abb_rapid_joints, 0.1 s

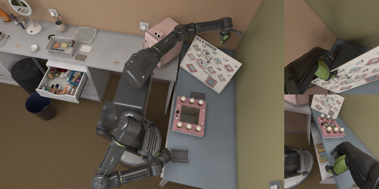R joints -40 57 21 135 86 -62 -25, 237 -243 120, -18 20 -96, 65 76 3, 26, tips 15 18 124, 15 75 126, 6 43 74, -10 40 66, -21 39 59. L joints 103 57 -91 45 69 -85 47, 545 605 329, -11 -16 -98, -48 -85 20, 40, tips 15 -19 124, 23 -74 126, 6 -74 125, -10 -40 66, -21 -39 59. Torso joints 444. Base. Camera 182 -566 1441, -10 48 -87, 98 21 0
T_ROB_R: MoveAbsJ [-40.3,56.8,21.1,135.0,85.7,-61.5,-24.5], vmax, fine, tool0;
T_ROB_R: g_MoveTo 26.4;
T_ROB_R: Set_thumb [14.8,18.0,124.3];
T_ROB_R: Set_index [15.0,75.4,125.7];
T_ROB_R: Set_middle [6.4,43.4,74.1];
T_ROB_R: Set_ring [-9.9,39.7,65.7];
T_ROB_R: Set_little [-21.0,39.2,59.4];
T_ROB_L: MoveAbsJ [102.8,57.1,-91.4,45.3,68.9,-84.5,47.1], vmax, fine, tool0;
T_ROB_L: g_MoveTo 40.2;
T_ROB_L: Set_thumb [14.8,-18.9,124.1];
T_ROB_L: Set_index [23.4,-74.0,125.6];
T_ROB_L: Set_middle [6.2,-74.3,125.1];
T_ROB_L: Set_ring [-9.6,-40.0,65.9];
T_ROB_L: Set_little [-21.4,-39.3,59.5];
Set_torso [444.0];
Set_base [0.0,0.0,0.0];

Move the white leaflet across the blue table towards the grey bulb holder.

Stop;
